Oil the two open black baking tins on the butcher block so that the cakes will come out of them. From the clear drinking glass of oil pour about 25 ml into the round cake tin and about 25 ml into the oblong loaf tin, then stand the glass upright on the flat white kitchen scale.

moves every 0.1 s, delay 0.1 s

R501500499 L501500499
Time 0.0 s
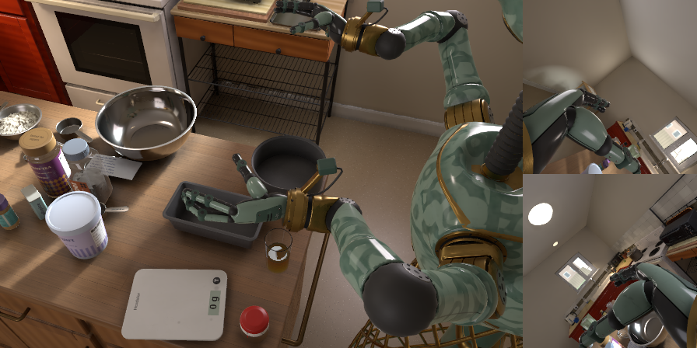C548 R512603447403491476476502597081t513490603i518589604m503590605e602620467 L482620360428484567568498573080t513510603i518411604m503411605e536604302

L501501499
L501505502499502498500
L500511507498504496500e493508499
R502499498 L500519511496507494500e489514498
L501526516495510492500e487517497
L502531519494513491500e486521497
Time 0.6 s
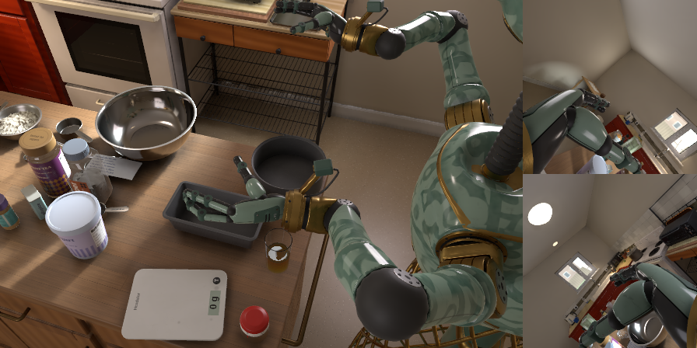C548 R512603447403491476476503597081t513490603i518589604m503590605e602620467 L482629366434494575575495566080t513510603i518411604m503411605e532609301

L504535521493515490500e486526495
L508538521492517490500e487530493
L511539520492518491500e489534491
L514539518493518492500e491537490
L516538515493519494500e495537489
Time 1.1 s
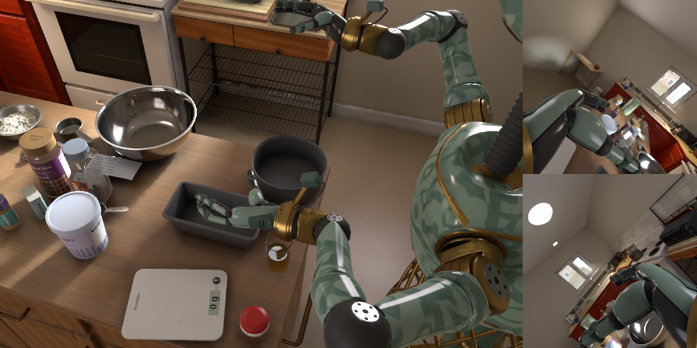C548 R512603447403491476476503597081t513490603i518589604m503590605e602620467 L486648377457514589589490544080t513510603i518411604m503411605e526625297

L517536510493519496500e500535488
L517534505493518498500e504535486
L518532501494517499500e507532486
L518531498494515501500e510528487
L517529495493514503500e512525486
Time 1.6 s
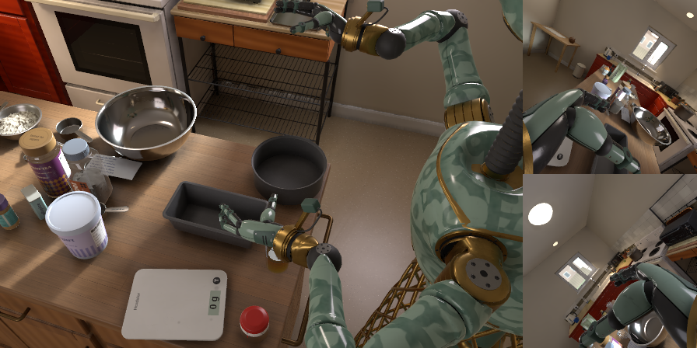C548 R512603447403491476476503597081t513490603i518589604m503590605e602620467 L496667382490527596598489514080t513510603i518411604m503411605e529643290

L517526493493513504500e513520488
L516524491494511504500e513516489
L515521490494510504500e512512491
L513518491495509504500e511509491
L511514493496507503500e508507495
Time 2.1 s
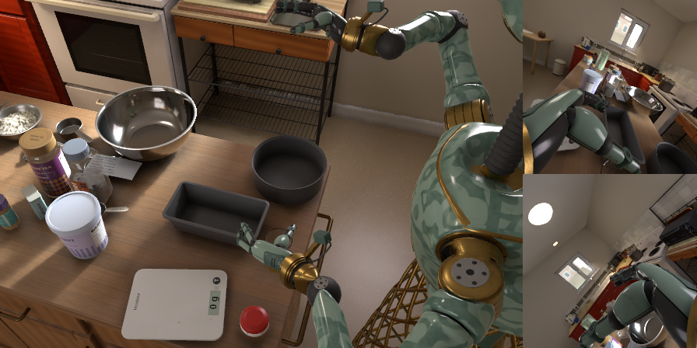C548 R512603447403491476476503597081t513490603i518589604m503590605e602620467 L505681377508538592600497493080t513510603i518411604m503411605e536652283

L509511494497505502500
L506506496498503502500
L503502498
hold
hold
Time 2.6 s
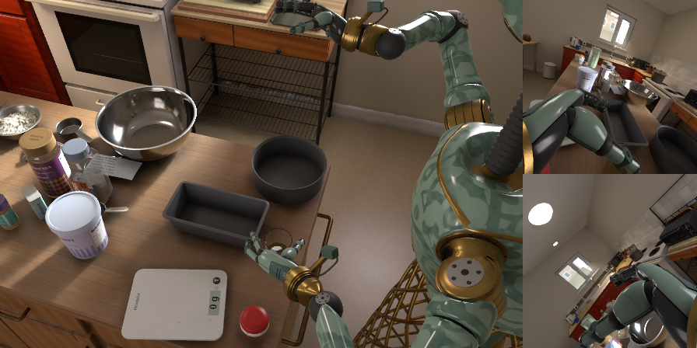C548 R512603447403491476476503597081t513490603i518589604m503590605e602619467 L508685375512542590599500487080t513510603i518411604m503411605e538652282

L501500500
hold
hold
L502500499
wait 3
R501503499e498503500 L501503500e499504501
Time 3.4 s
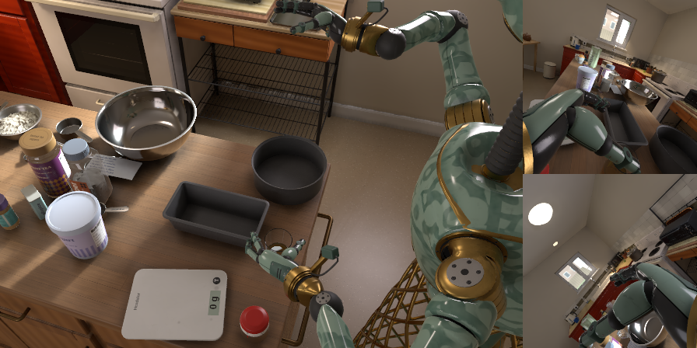C548 R512603447403491476476503597081t513490603i518589604m503590605e602619467 L508685375512542590599500487080t513510603i518411604m503411605e538652282

R501509499e498509500 L501509500e499510501
R501516500e499516500 L501516499e499516501
R501522500e499520500 L501522499e499521501
R502526499e499523501 L501527499e499525502
R502526499e498523501 L502526500e499524502
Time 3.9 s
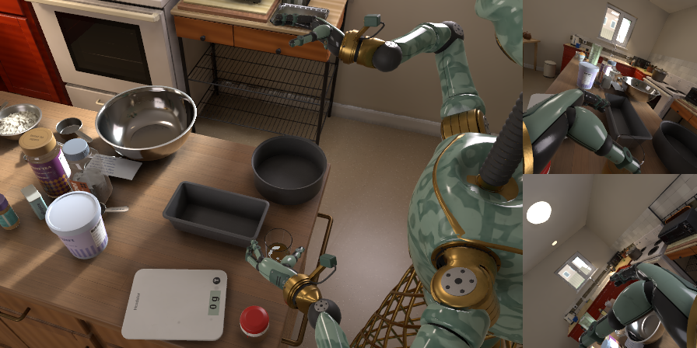C548 R512613447403491476476503597081t513490603i518589604m503590605e602629467 L508695375512542590599500487080t513510603i518411604m503411605e538662282

R501520500e498519500 L502520500e499520501
R501518499e499517499 L501518499e499519501
R502520499e499519499 L501520499e499520501
R502519499e498520500 L501520499e499520501
R501517499e498518500 L501518499e499519501
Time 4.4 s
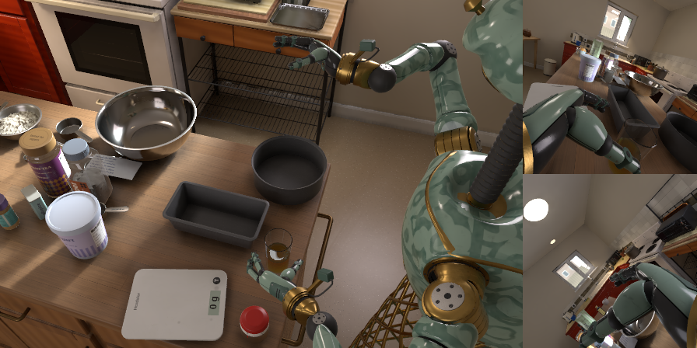C548 R512624447403491476476503597081t513490603i518589604m503590605e602640467 L508706375512542590599500487080t513510603i518411604m503411605e538673282

R501518499e498518499 L501518499e499519501
R502519499e499520500 L501519500e499520501
R502516500e499519499 L501517500e499518501
R501510500e499513499 L501510499e499513500
hold
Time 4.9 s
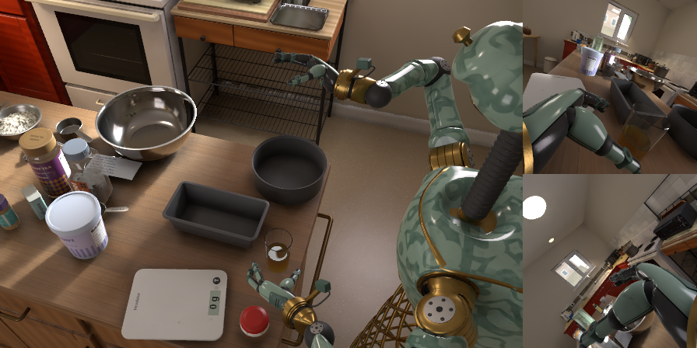C548 R512633447403491476476502597081t513490603i518589604m503590605e602649467 L508715375512542590599500487080t513510603i518411604m503411605e538682282

hold
R502500499
hold
L501501500
L501502502t500499500i500503501m500501500
L500504505500501500500t500492502i500505501m500503500
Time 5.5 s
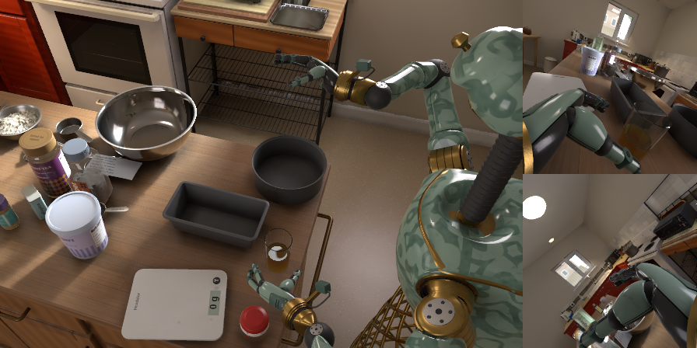C548 R512633447403491476476502597081t513490603i518589604m503590605e602649467 L508715376512542590599500487080t513510603i518411604m503411605e538683282

L500507510500503500500t500499500i500501500m500502500
L500512518500505500500t500492502i500504501m500502500
L502515525500505500500t500501500i500500501m500502500
L504515528500504500500
L506513526t500498500i500504500m500505500
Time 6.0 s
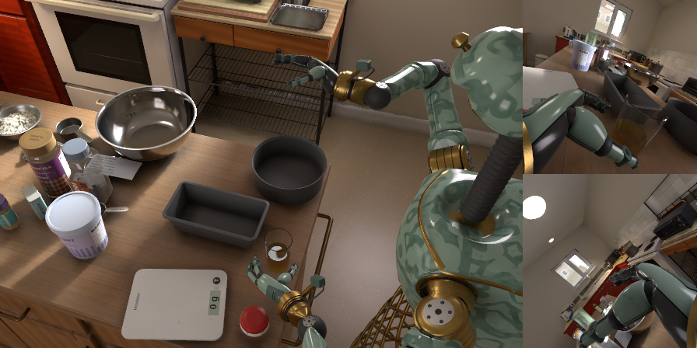C548 R512633447403491476476503597081t513490603i518589604m503590605e601649467 L508720385518542589598500480078t513505605i518415606m503414605e532689291

L506508519500501500500i500502500m500505500
L504504510i500500499
L502501503i500497498
Lt500496501i500496499m500502500
Lt500484501i500504500m500505500
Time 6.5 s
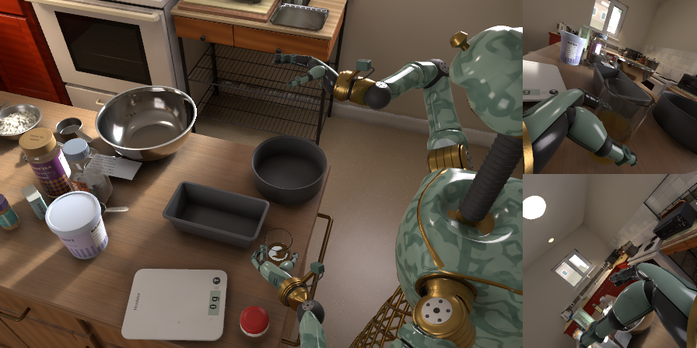C548 R512633447403491476476503597081t513490603i518589604m503590605e602649467 L510723392520542589598500478070t513502605i517420607m504419605e529692296

Lt500478500i500509501m500508500
Lt501469497i500517501m500511499
Lt501472496i500516500
Lt502472495i499517500m500508499
Lt502470494i499518498
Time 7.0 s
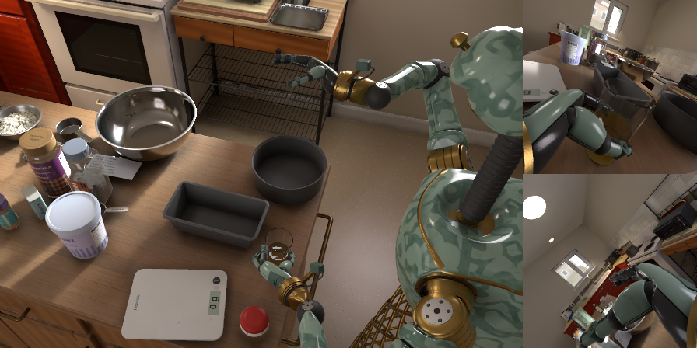C548 R512633447403491476476503597081t513490603i518589604m503590605e602649467 L510723392520542589598500478053t512492606i518424608m504428605e529692296

hold
hold
Li500513499m500508499
hold
Lt502475495m500510499
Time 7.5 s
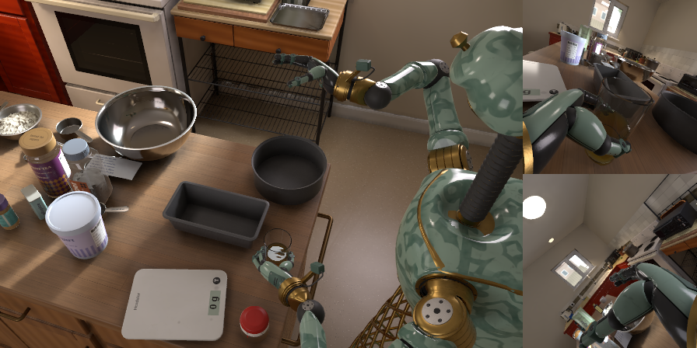C548 R512633447403491476476503597081t513490603i518589604m503590605e602649467 L510723392520542589598500478049t513489605i517428607m503427605e529692296

hold
L501500498
Lt502470492i500520497m500516498
hold
L500499498
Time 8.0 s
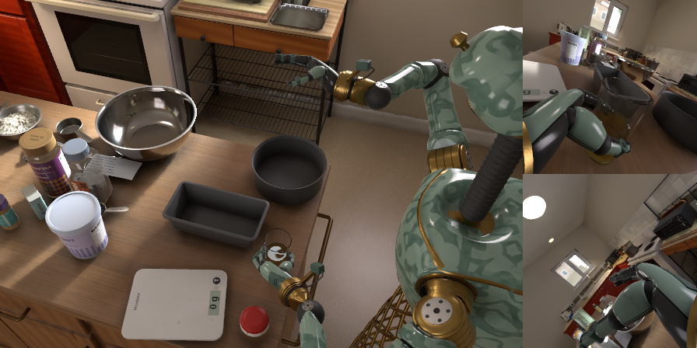C548 R512633447403491476476503597081t513490603i518589604m503590605e602649467 L510723392520542589598500478048t513489605i517429606m503428605e529692296

Lt502468491i500517497m501514497
hold
L501495499
L501489499
L501477500
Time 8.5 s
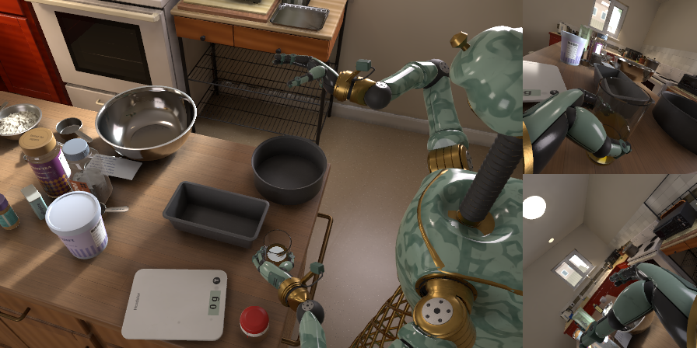C548 R512633447403491476476503597081t513490603i518589604m503590605e602649467 L509722392520542589598500478048t513490605i517430606m504428605e529690295

L501465501
L501458505500501501500
L501455511499502502500e488470510
L500458521498503503500e485471520
L499464530498504505500
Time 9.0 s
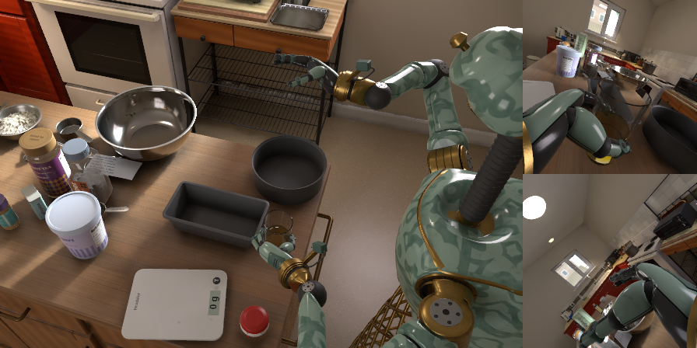C548 R512633447403491476476503597081t513490603i518589604m503590605e602650467 L509702396521544588597501476048t513489605i518430606m504428605e523675299

L497474538497505507500
L497484544496505509500
L496492546496505512500
L495497546496506514500
L495500543495506515500
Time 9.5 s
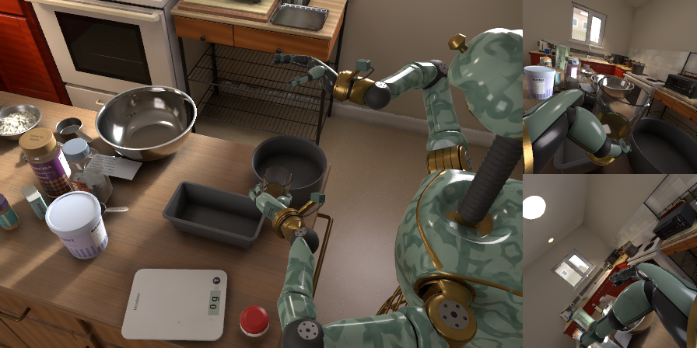C548 R512633448403491476476503597081t513490603i518589604m503590605e602650467 L507693419521554582593515467048t513490605i518430606m504428605e517665323

L495503540495505516500
L495504536496504516500e505506540
L496505532496504516500e507508537
L496506527496504517500e509506535
L496507524496503517500
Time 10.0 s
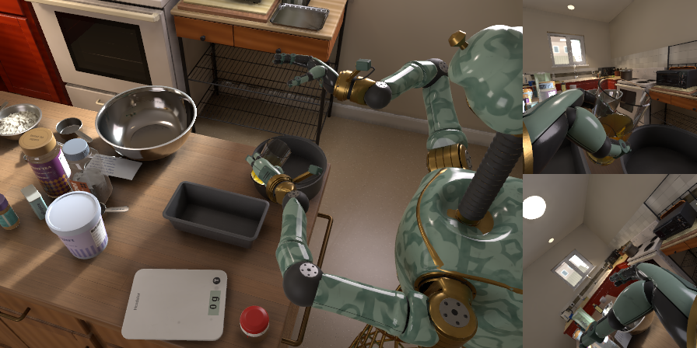C548 R512633448403491476476503597081t513490603i518589604m503590605e602649467 L504695442509567574580540455048t513490605i518430606m504428605e520665344

L497507520496502517500
L498507517496502517500
L499507513496502516500
L500507509497502516500
L500505505497501513500
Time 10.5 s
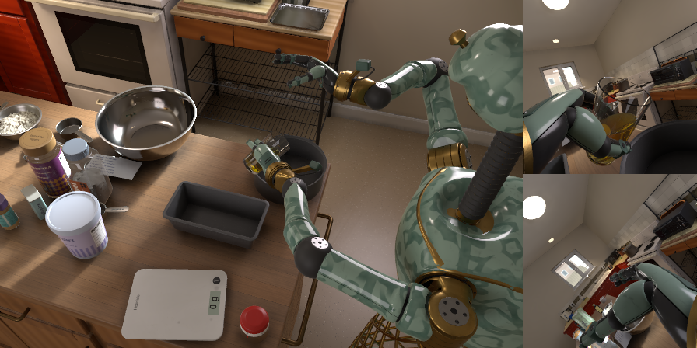C548 R512633448403491476476503597081t513490603i518589604m503590605e601649467 L502699451492572569564557449048t513490605i518430606m504428605e526669355

L500503502498500508500
L501501499499500504500t503464489i499522495m500518497
hold
hold
hold
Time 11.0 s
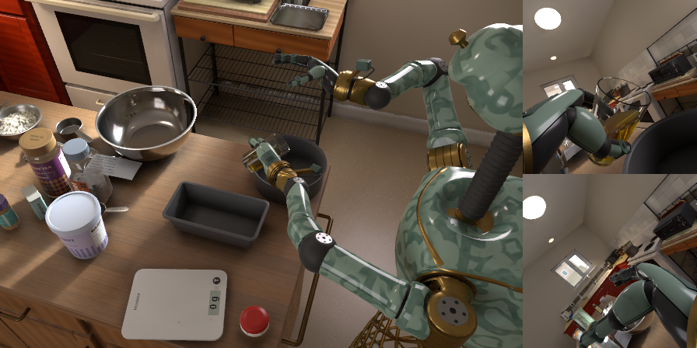C548 R512633448403491476476503597081t513490603i518589604m503590605e601649467 L501701453485572567558562447047t513490605i517431605m504430605e527669357

hold
hold
L502499497
L502499496
hold
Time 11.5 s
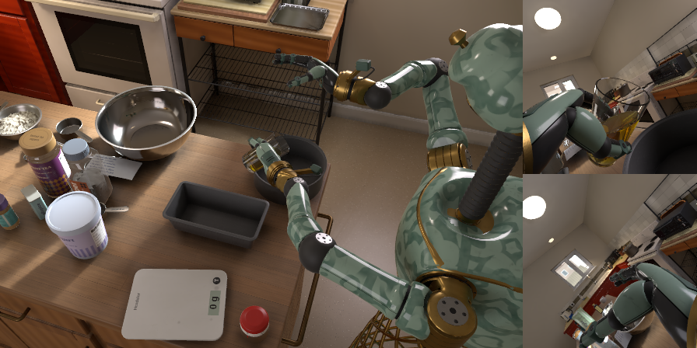C548 R512633448403491476476503597081t513490603i518589604m503590605e601649467 L501701453485572567558562447047t513491605i517431605m504430605e527669357

hold
hold
hold
hold
hold
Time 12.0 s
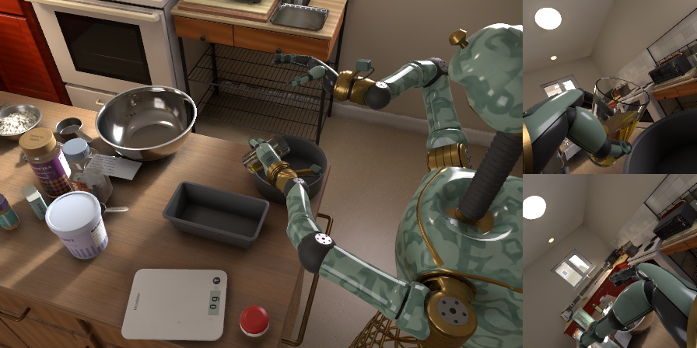C548 R512633448403491476476503597081t513490603i518589604m503590605e601649467 L501701453485572567558562447047t513491605i517431605m504430605e527669357

hold
hold
hold
hold
hold
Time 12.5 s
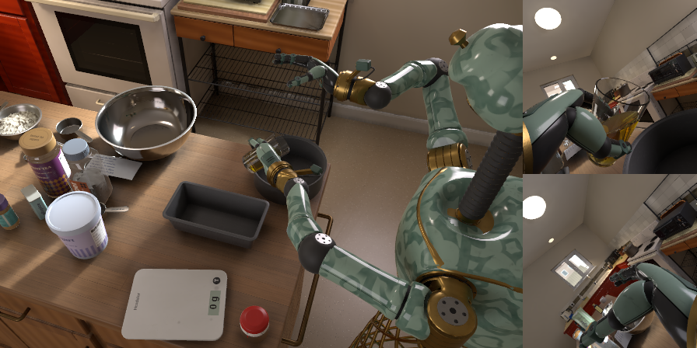C548 R512633448403491476476503597081t513490603i518589604m503590605e601649467 L501701453485572567558562447047t513491605i517431605m504430605e527669357

L501499498500500503500
L501500498499500506500
L502501497498500508500
L502502497498500511500
L502503497497500512500
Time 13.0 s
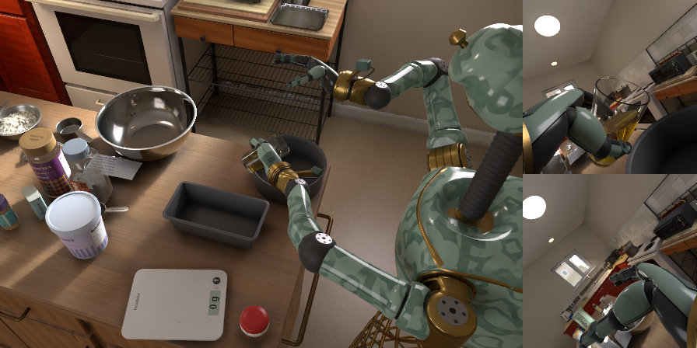C548 R512633448403491476476503597081t513490603i518589604m503590605e601649467 L501702453476571566550567445047t514491605i517431605m504430605e527670357

L502503497497500512500
L503502498498500512500
L503502498498500510500
L502501498498500507500
L502501497499500505500
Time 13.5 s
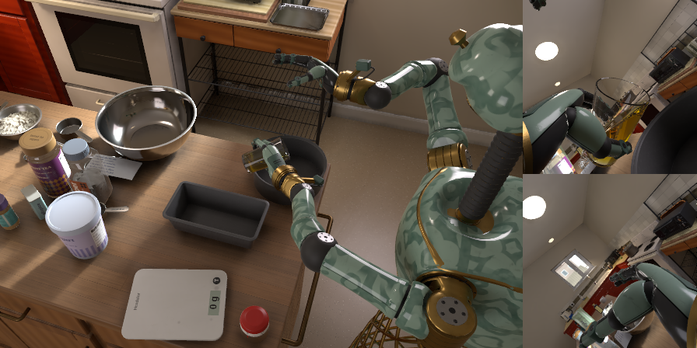C548 R512633448403491476476503597081t513490603i518589604m503590605e601649467 L501703453463569563537573442047t514491605i517431605m504430605e528671359

hold
L502499498500500501500
hold
hold
hold
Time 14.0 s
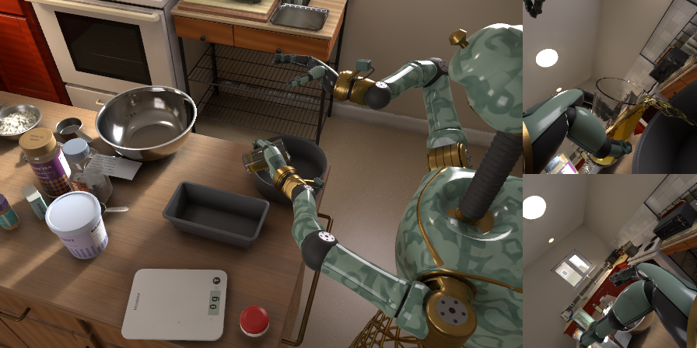C548 R512633448403491476476503597081t513490603i518589604m503590605e601649467 L501704453461567563534574442047t514491605i517431605m504430605e528672359

hold
hold
L501499497500500501500
hold
hold
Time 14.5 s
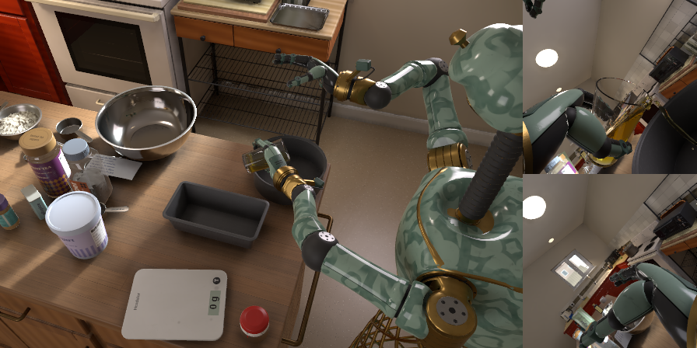C548 R512633448403491476476503597081t513490603i518589604m503590605e601649467 L501704453460567562534574442047t514491605i517431605m504430605e528672359

hold
hold
hold
hold
L502499498500500499500
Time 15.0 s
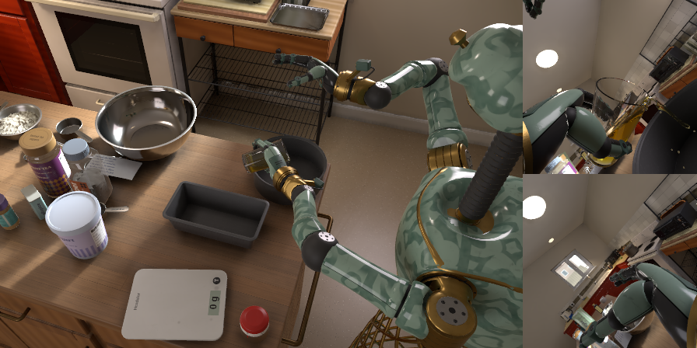C548 R512633448403491476476503597081t513490603i518589604m503590605e601649467 L501704452460567562534574442047t514491605i517431605m504430605e528672359

L502498497500500497500
L501496497501500494500
L500494497503500490500
L499493497504500486500
L497493495504499484500
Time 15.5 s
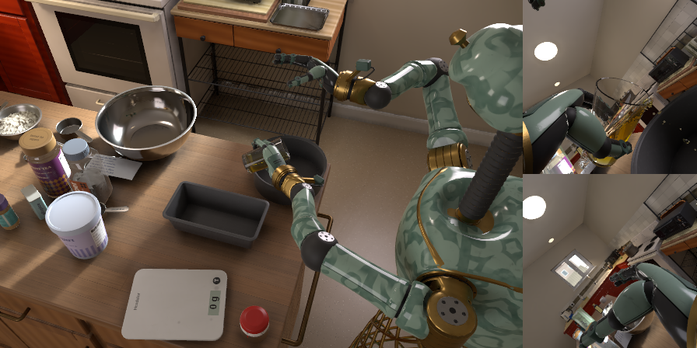C548 R512633448403491476476503597081t513490603i518589604m503590605e601649467 L501702452471571565545570444047t514491605i517431605m504430605e527670358

L494492491504498483500
L483493481504495485500
L472493471504492488500e489499480
L467495466503491492500
L465497465502490495500
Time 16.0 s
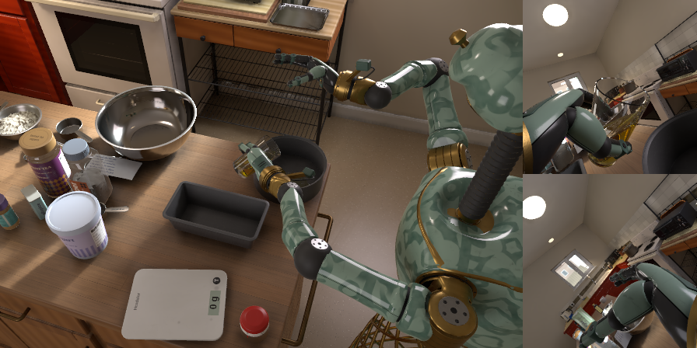C548 R512633448403491476476503597081t513490603i518589604m503590605e601649467 L491699444482572567565560453047t514491605i517431605m504430605e522668348

L464498465501490497500
L465498466500490499500
L466498466500490500500
L466499466499490501500
L465501465498490503500
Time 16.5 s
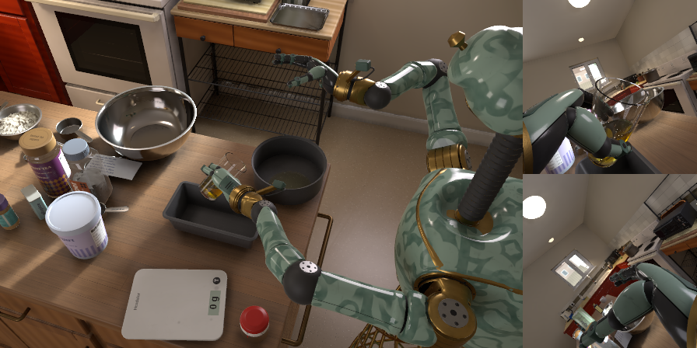C548 R512633448403491476476503597081t513490603i518589604m503590605e602649467 L471699426473572564575558467047t514490605i517431605m504430605e519667339

L466502466497490505500
L471503470496491507500
L478504476495493508500
L488504485495496507500
L496502493496498505500e500508504
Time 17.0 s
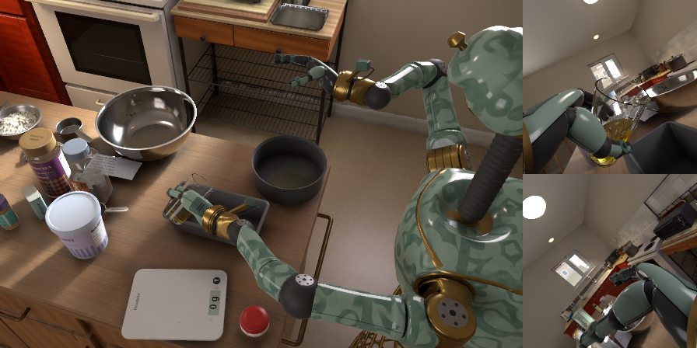C548 R512633447403491476476503597081t513490603i518589604m503590605e602650467 L453701411456572554573564474047t514490605i517431605m504430605e518669335

L501501497497499503500
hold
hold
hold
hold
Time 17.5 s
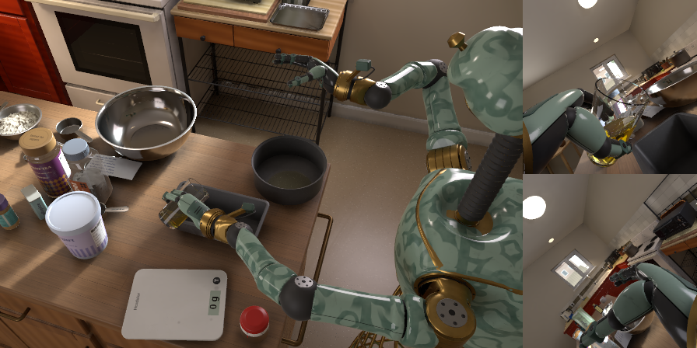C548 R512633448403491476476503597081t513490603i518589604m503590605e602650467 L453701410453572551570566473047t514490605i517431605m504430605e518670335

hold
hold
hold
hold
hold
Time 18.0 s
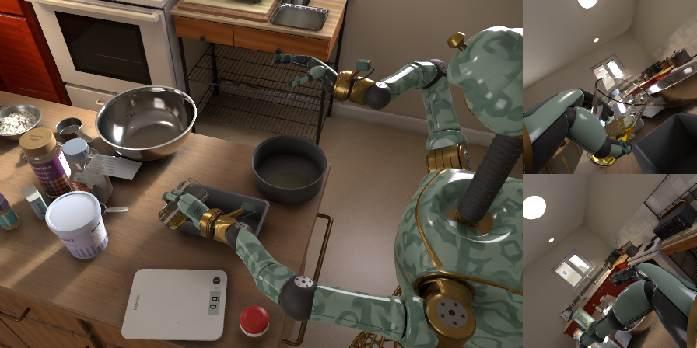C548 R512633448403491476476503597081t513490603i518589604m503590605e602650467 L453701410453572551570566473047t514490605i517431605m504430605e518670335

hold
hold
hold
hold
hold
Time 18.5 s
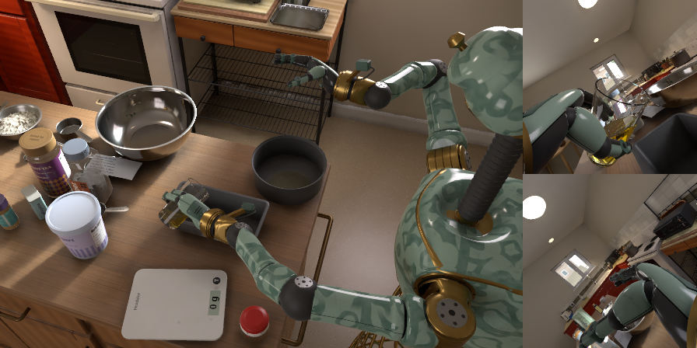C548 R512633448403491476476503597081t513490603i518589604m503590605e602650467 L453701410453572551570566473047t514490605i517431605m504430605e518670335

hold
L502499498499500502500
L502500498497500505500
L502502498494500507500
L503503498493500509500
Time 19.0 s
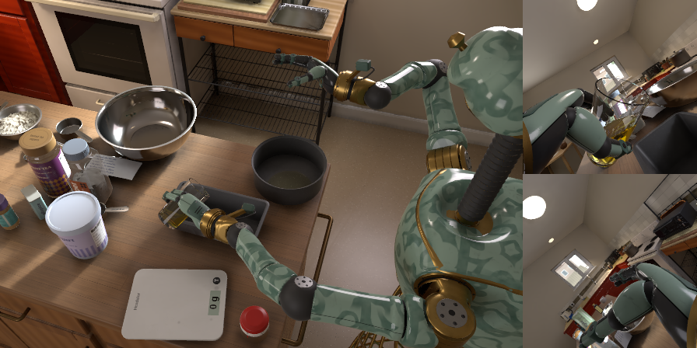C548 R512633447403491476476503597081t513490603i518589604m503590605e602650467 L452702410449571549567568471047t514490605i517431605m504430605e518671336

L503503498492500511500
L504504499492500511500
L504504499492500509500
L503503499493500508500
L503501499495500507500
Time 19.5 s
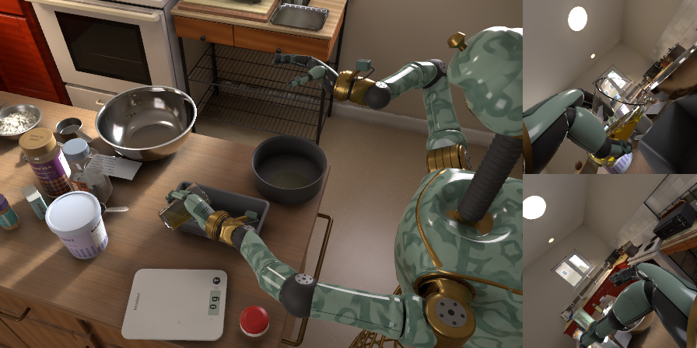C548 R512633448403491476476503597081t513490603i518589604m503590605e602650467 L453704410437567538554574460047t514491605i517431605m504430605e519672338

L503501498497500504500
L502500498498500502500
hold
hold
hold
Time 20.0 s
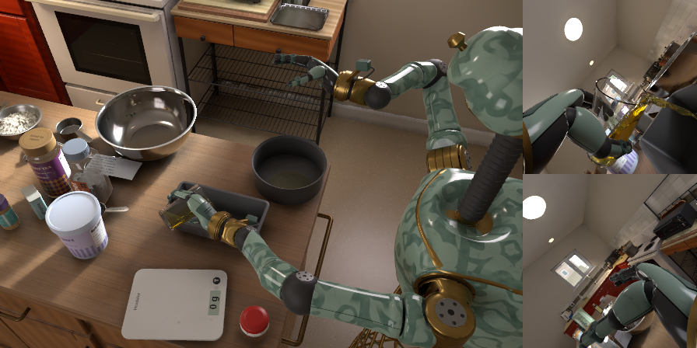C548 R512633447403491476476503597081t513490603i518589604m503590605e602650467 L453705411433565535550575457047t514491605i517431605m504430605e519673339

hold
hold
L503499498
hold
hold
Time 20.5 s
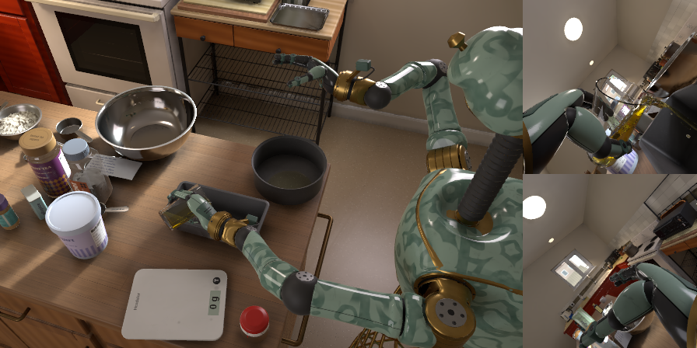C548 R512633448403491476476503597081t513490603i518589604m503590605e602650467 L453705411433565536550575457047t514491605i517431605m504430605e519673339

L502498498
hold
hold
L502499498501500500500
hold
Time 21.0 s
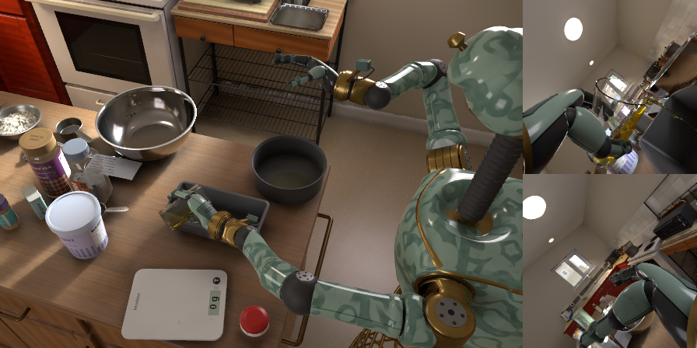C548 R512633448403491476476503597081t513490603i518589604m503590605e602650467 L453705411433565536550575457047t514491605i517431605m504430605e519673339

hold
hold
hold
hold
hold
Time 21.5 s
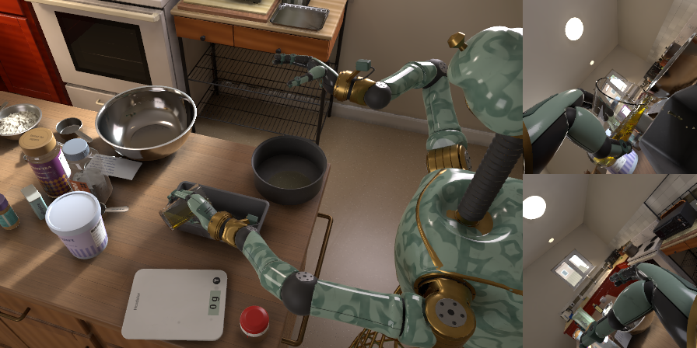C548 R512633448403491476476503597081t513490603i518589604m503590605e602650467 L453705411433565536550575457047t514491605i517431605m504430605e519673339

hold
L502498498501500499500
L502497497502500497500
L501496497504500495500
L500494497507500492500
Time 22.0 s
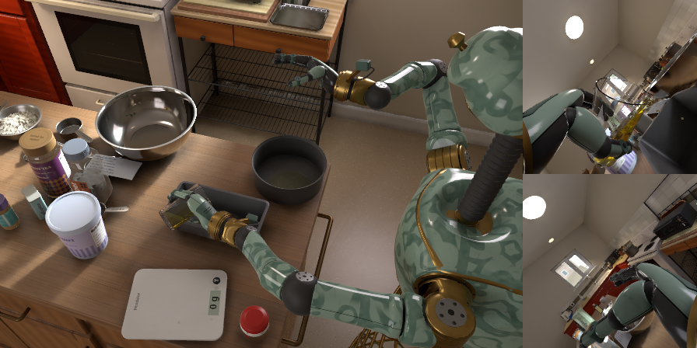C548 R512633448403491476476503597081t513490603i518589604m503590605e602650467 L453704411436567538553574460047t514491605i517431605m504430605e519672338

L500492496510500488500
L501492496511500486500
L501492495511500485500
L501492494511500486500
L501492492512500486500
